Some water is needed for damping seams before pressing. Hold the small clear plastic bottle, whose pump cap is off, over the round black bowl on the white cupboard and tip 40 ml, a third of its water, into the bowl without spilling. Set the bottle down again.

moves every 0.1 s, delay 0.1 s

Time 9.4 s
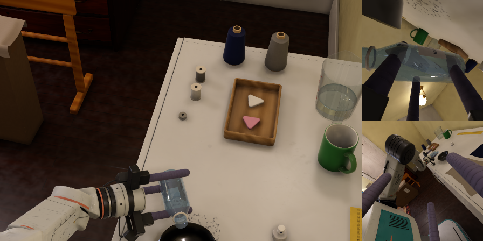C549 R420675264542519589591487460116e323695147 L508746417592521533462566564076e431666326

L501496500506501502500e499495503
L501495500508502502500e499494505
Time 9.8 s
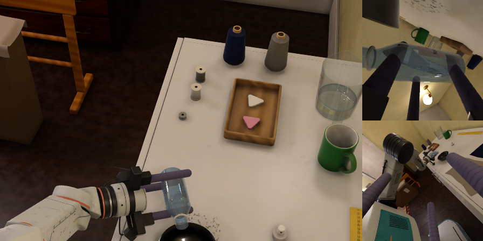C549 R420675264542519589591487460116e323695147 L509744416592521533461557572076e430663327

L501495499508502503500e498493505
L501496500507502502500e499496503
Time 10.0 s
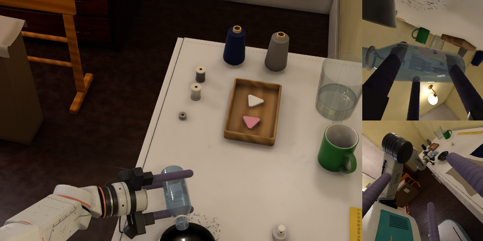C549 R420675264542519589591487460116e323695147 L509743416592521533461551576076e430662327

L500496500505502502500
L500497500504501501500
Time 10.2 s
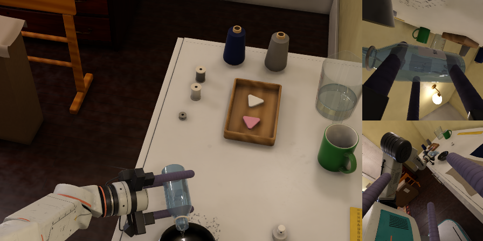C549 R420675264542519589591487460116e323695147 L509743416592521533461548579076e430662328

L500497500503500501500
Le499498501
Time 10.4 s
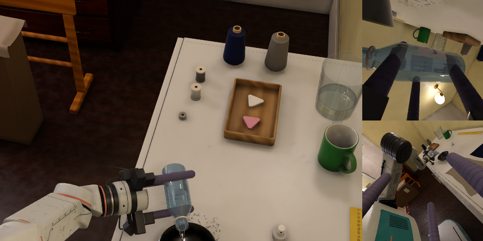C549 R420675264542519589591487460116e323695147 L509743416592521533461545580076e430662327

L499497500501500500500e499494506
L499498501
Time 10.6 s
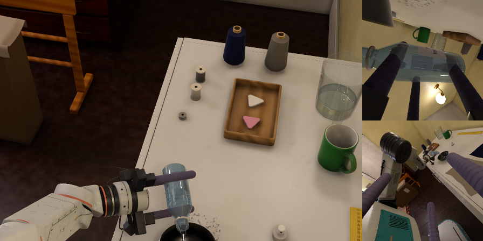C549 R420675264542519589591487460116e323695147 L510742416592521533461544581076e429661327

hold
hold
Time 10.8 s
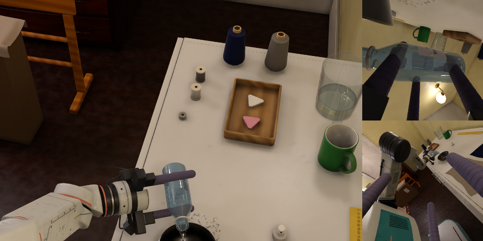C549 R420675264542519589591487460116e323695147 L510742416592521533461544581076e429660328

hold
hold
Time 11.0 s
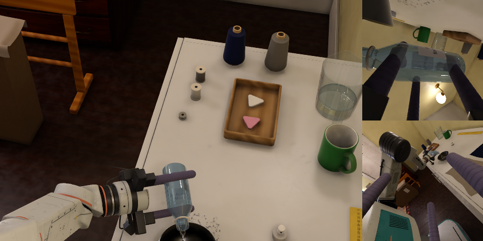C549 R420675264542519589591487460116e323695147 L510742416592521533461544581076e429660328

hold
hold
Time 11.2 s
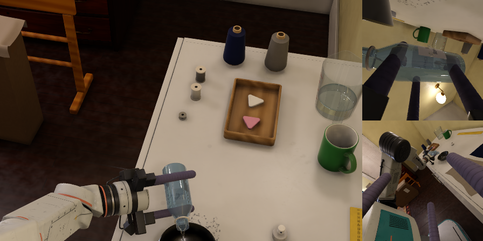C549 R420675264542519589591487460116e323695147 L510742416592521533461544581076e429660328

hold
hold
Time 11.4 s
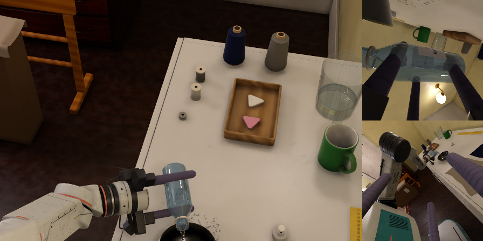C549 R420675264542519589591487460116e323695147 L510742416592521533461544581076e429660328

hold
hold
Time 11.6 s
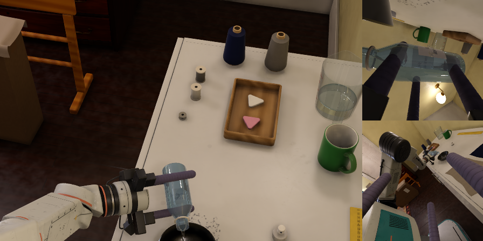C549 R420675264542519589591487460116e323695147 L510742416592521533461544581076e429660328

hold
hold
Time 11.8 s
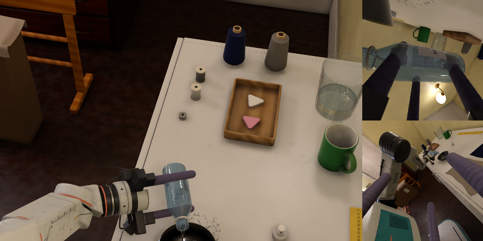C549 R420675264542519589591487460116e323695147 L510742416592521533461544581076e429660328

hold
hold
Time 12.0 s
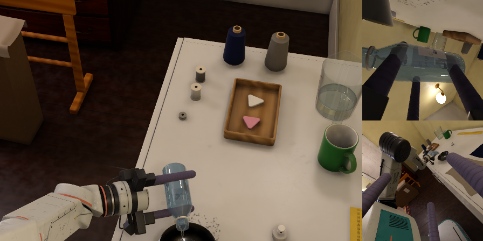C549 R420675264542519589591487460116e323695147 L510742416592521533461544581076e429660328

hold
L498501501496500499500e500493512
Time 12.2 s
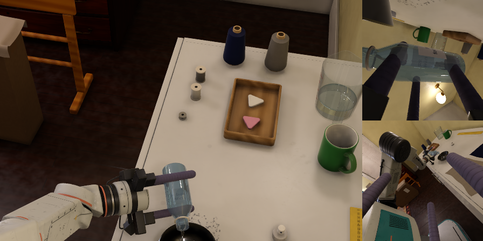C549 R420675264542519589591487460116e323695147 L510742416592521533461544581076e429660328

L497504502492499497500e501491518
L496505503488497496500e501492518
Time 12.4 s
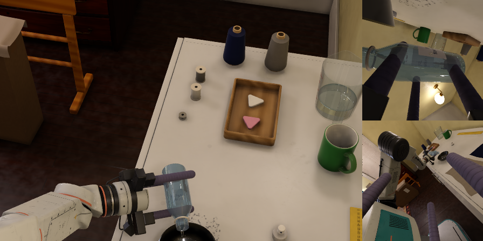C549 R420675263542519589591487460116e323695147 L509743416592521533461549578076e429658332

L496505502486497496500e500492518
L496505501486497496500e500493518
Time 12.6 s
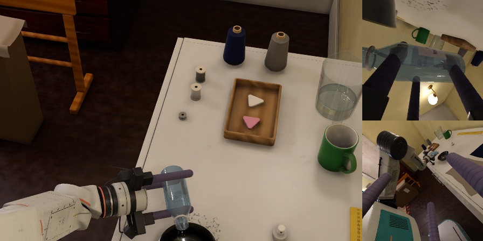C549 R420675264542519589591487460116e323695147 L508744417592521533461559571076e429656335

L496505500487497496500e500494516
L497502501492498497500
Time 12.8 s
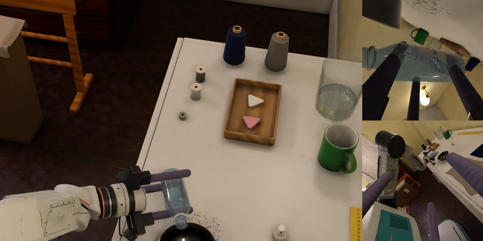C549 R420675264542519589591487460116e323695147 L508746416592521533461567564076e429654339

hold
hold
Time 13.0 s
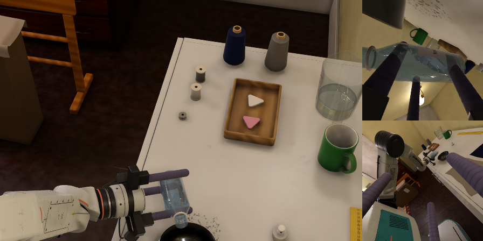C549 R420675264542519589591487460116e323695147 L508746416592521533462569562076e429654340

hold
hold
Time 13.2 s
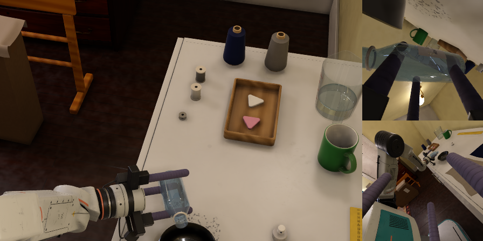C549 R420675264542519589591487460116e323695147 L508746416592521533462569562076e429654340

hold
L499499501
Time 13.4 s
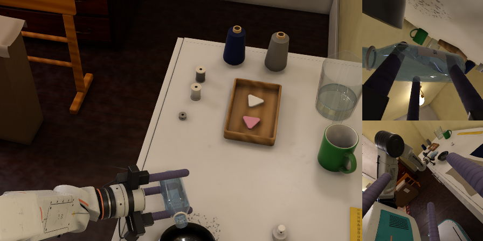C549 R420675264542519589591487460116e323695147 L508746416592521533462569562076e429654340

hold
L499499501
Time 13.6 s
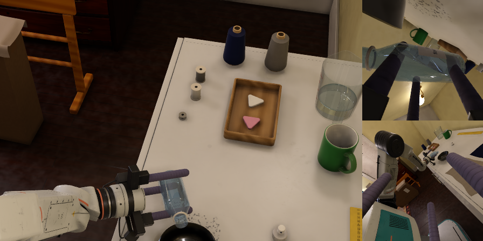C549 R420675264542519589591487460116e323695147 L508746417592521533462568562076e429654340

hold
L499499501
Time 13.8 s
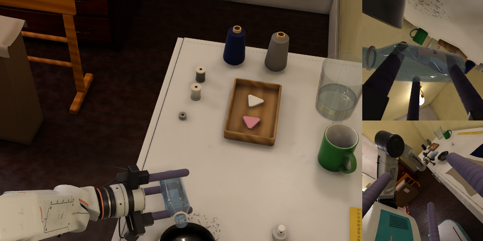C549 R420675264542519589591487460116e323695147 L508746417592521533462568562076e429654340

L499499502
L501498507497498498500
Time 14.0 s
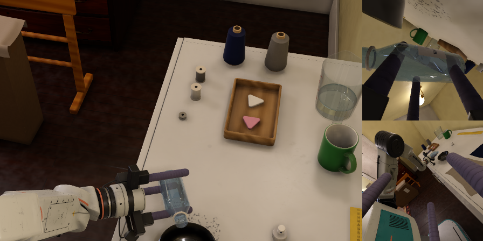C549 R420675264542519589591487460116e323695147 L508746417592521533462568562076e429654340

L503498513494496496500
L505498520490495494500
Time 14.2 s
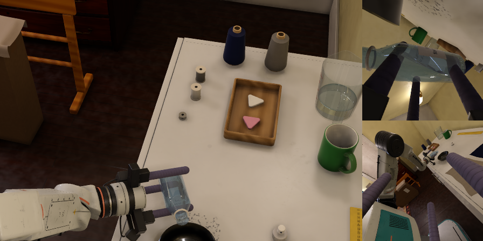C549 R420675264542519589591487460116e323695147 L508745419592520535462572558076e429654343

L506498525488493492500
L507497528487492492500e502498531
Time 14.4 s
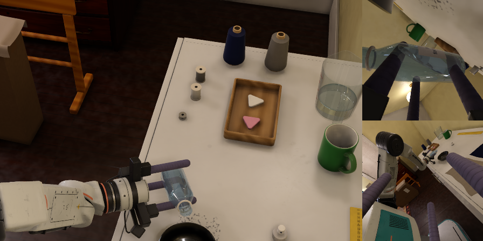C549 R420675264542519589591487460116e323695147 L510745425591517538464579549076e430654348

L507497528486492492500e500497533
L507496528486492491500e500498532
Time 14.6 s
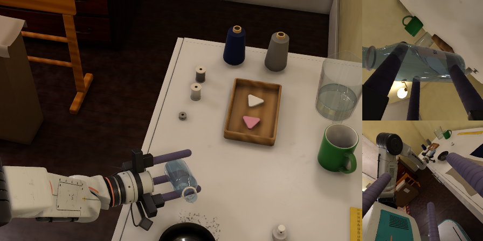C549 R420675264542519589591487460116e323695147 L512745431590516542467586538076e430653356

L507496528486491491500
L507497528486491492500
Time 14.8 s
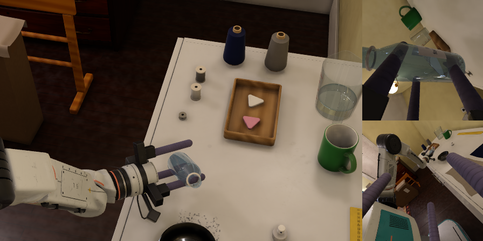C549 R420675264542519589591487460116e323695147 L513744436588514545470591530076e430653359

L507497528486492492500
L507497528486492491500
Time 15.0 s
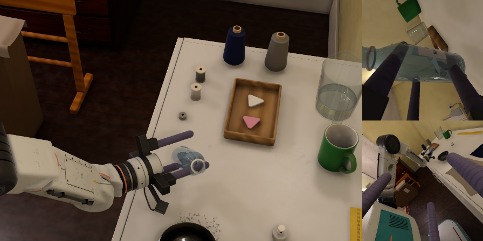C549 R420675264542519589591487460116e323695147 L515744444586514550476596515076e429653369

L507497528486492491500e495501531
L506497527486492492500e494501531
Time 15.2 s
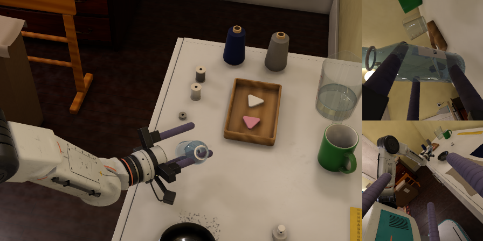C549 R420675264542519589591487460116e323695147 L517744450583513554482598504076e428653375

L506497527487492492500e494502528
L506497526487492492500e494505526
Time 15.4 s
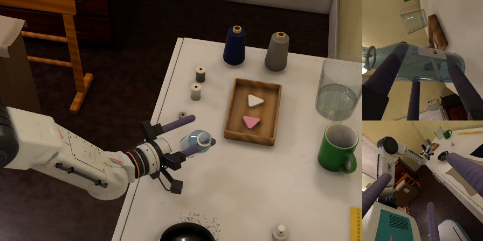C549 R420675264542519589591487460116e323695147 L518743456581513558489599493076e426653382

L506498525487492492500e494505525
L506498524487492492500
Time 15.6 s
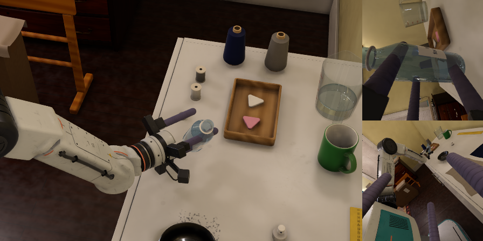C549 R420675264542519589591487460116e323695147 L520743462578514561496598482076e424654387

L506498524487493492500
L505500523488493493500
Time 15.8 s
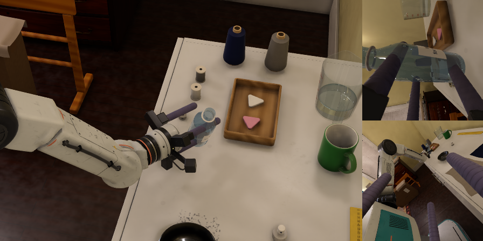C549 R420675264542519589591487460116e323695147 L521743467575516564503596472076e423656392

L505500522488493493500
L505502519489493493500
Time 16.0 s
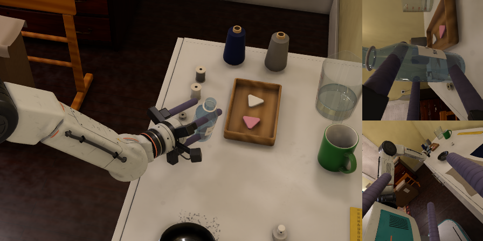C549 R420675264542519589591487460116e323695147 L522744471573517566509594466076e422656395

L503505517490494493500
L501513512491495494500e500515516
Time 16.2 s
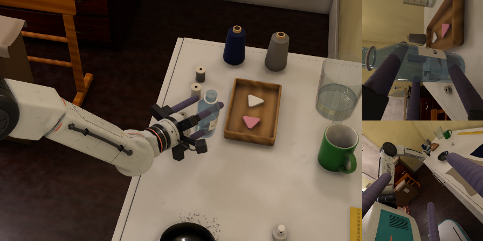C549 R420675264542519589591487460116e323695147 L524745476570519569517589458076e422660400

L500520506492496496500e503517512
L499519501496497497500e506516506
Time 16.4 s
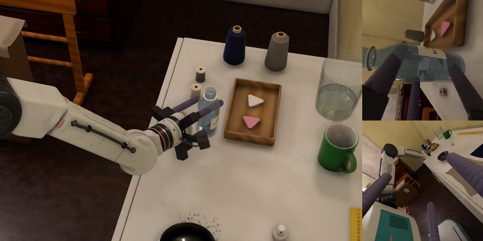C549 R420675264542519589591487460116e323695147 L524750478568521570522586453076e422663403

L499513499e506512501
L499505499
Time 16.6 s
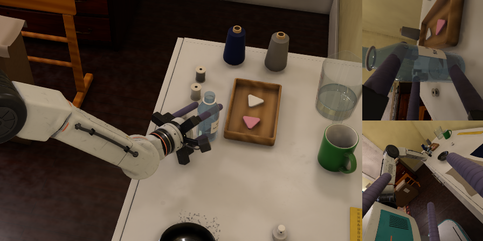C549 R420675264542519589591487460116e323695147 L524753478568520571524585453076e423666403

L498500499499500500500
L498500500
